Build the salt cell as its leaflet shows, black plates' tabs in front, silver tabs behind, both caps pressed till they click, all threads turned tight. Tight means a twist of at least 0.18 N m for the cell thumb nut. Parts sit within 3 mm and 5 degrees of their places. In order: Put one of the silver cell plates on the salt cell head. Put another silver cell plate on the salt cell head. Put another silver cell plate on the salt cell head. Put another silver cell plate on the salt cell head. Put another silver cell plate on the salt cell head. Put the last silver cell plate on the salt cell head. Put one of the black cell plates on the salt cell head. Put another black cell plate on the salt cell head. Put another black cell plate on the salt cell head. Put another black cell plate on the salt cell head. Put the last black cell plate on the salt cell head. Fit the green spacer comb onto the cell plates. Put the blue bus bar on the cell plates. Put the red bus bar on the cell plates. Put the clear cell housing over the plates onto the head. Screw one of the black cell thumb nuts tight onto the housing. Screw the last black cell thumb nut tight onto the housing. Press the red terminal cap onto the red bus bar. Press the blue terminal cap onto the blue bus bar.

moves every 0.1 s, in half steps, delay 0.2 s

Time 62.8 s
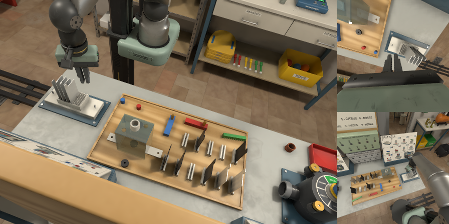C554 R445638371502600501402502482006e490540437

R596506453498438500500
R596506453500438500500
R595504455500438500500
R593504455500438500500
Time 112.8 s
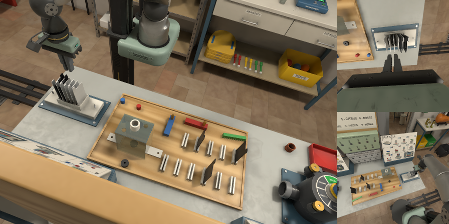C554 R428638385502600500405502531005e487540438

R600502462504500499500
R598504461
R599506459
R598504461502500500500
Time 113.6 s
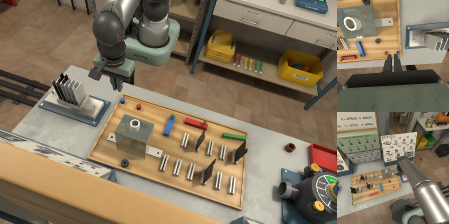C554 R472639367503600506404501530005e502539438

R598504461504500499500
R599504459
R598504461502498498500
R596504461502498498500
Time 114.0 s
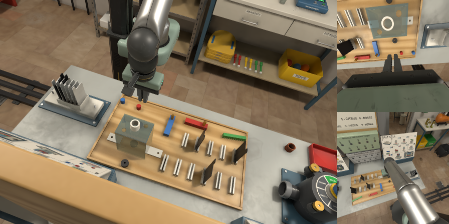C554 R494640358503600508404501529005e510542434

R597504459502500500500
R598504461502500500500
R598504461502500498500
R596506461504500499500
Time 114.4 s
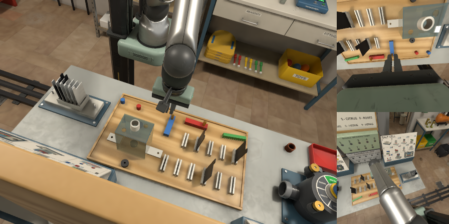C554 R516641350503599510404500529005e518547428

R592510462
R585516468502498498500e541546469
R566522475
R541528484
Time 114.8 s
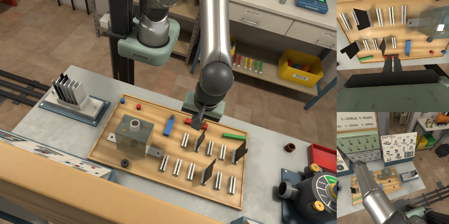C554 R537643341503599513404500528005e527556421

R517524492
R506514497
R502506498
hold
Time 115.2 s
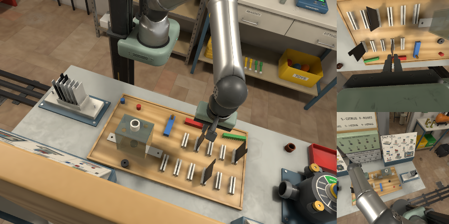C554 R545648338504599513404500528005e532563416

R498500500
hold
hold
hold
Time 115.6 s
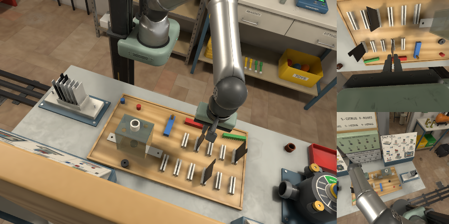C554 R545648338504599513404500528005e532563416

R500508500500500500516
R500516502
R498526502
R498530502
R500532500
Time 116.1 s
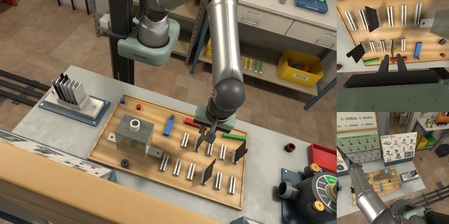C554 R545651338504599513404500528021e532564416

R502530500
R500526500
R498518500
R500510500
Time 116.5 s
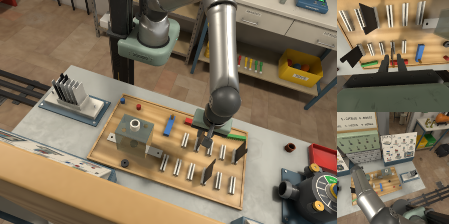C554 R545658338504599513404500528021e533566414

hold
R500500500
hold
R500500500500500500478
R500500500
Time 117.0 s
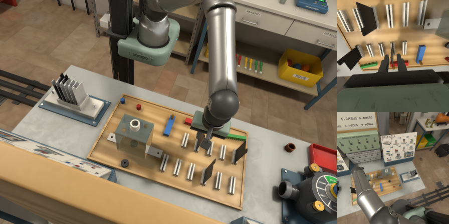C554 R545659338504599513404500528021e534567414

hold
hold
R500498500
R500488500
R500476500
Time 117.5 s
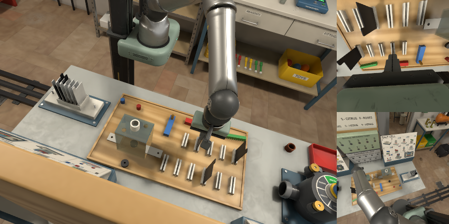C554 R545659338504599513404500528001e534567414

R500464500
R496458501502502500500
R483450508502514500500
R464444515500528500500
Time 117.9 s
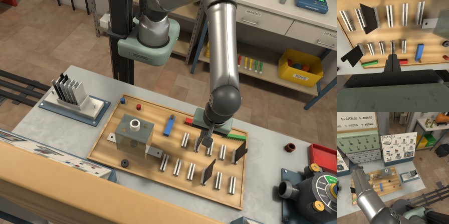C554 R545655338504599513404500528001e533565415

R438450526500546500500
R419462533500560500500
R408470536502568500500
R406474537502570500500
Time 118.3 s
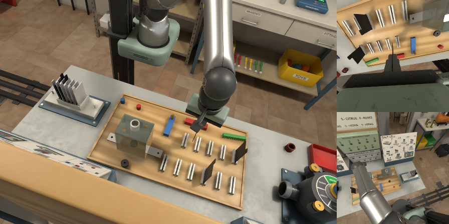C554 R537643342507599512412500548001e529557420

R404476537502570502500
R406476537500570502500
R406478537500570500500
R404478537502570500500
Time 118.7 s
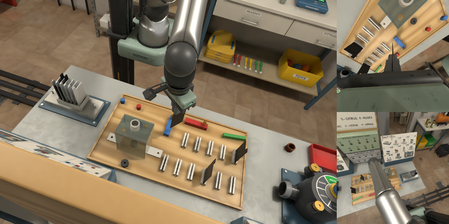C554 R516637350512599508449499586001e522548429

R404476537502570500500
R406476537502570500500
R406476539502570500500
R404478537500570500500
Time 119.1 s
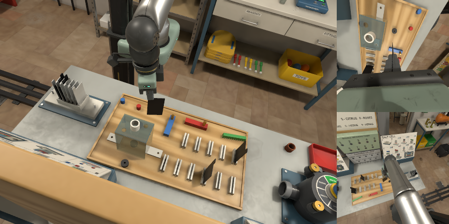C554 R495632358514599501501499600001e515542437

R404476537500570502500
R404476537502570500500
R404478537502570500500e491494507
R404478539500570500500e494496503
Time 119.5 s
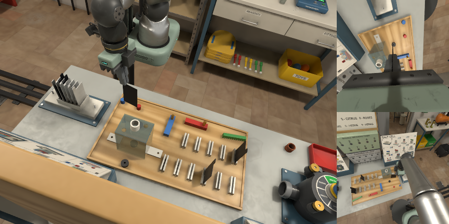C554 R473627367513599494553498585001e510538443

R406476539500572500500e492500499
R404476539502572500500
R404478537502570500500
R406480535500570500500
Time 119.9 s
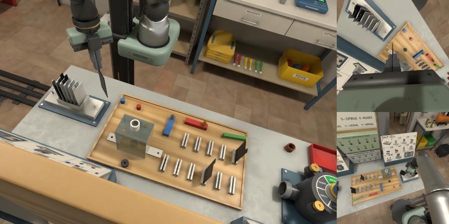C554 R452622376509599488590497544001e507537444

R410486536500566500500
R419496531500558500500
R442510522500542500500
R468520514500524502500
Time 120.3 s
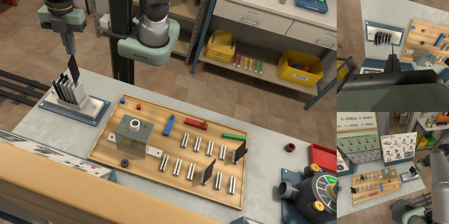C554 R431618384502599486600497492001e505540438

R487518506500510502500
R496510501
hold
hold
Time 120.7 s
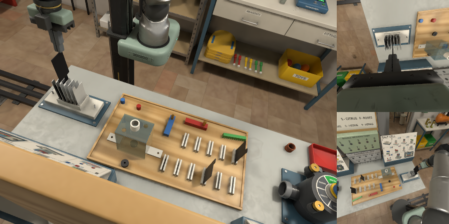C554 R422621387499599485595497470001e503542433

R502500500500500500500
hold
hold
R500506500
R500514500
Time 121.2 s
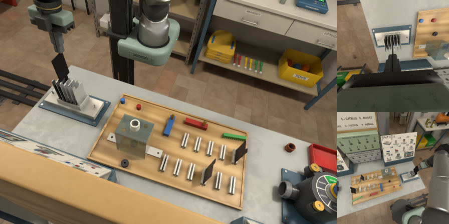C554 R422621387499599486595497470001e503542433

R500522500502502500500
R502530500
R502540498
R502548500
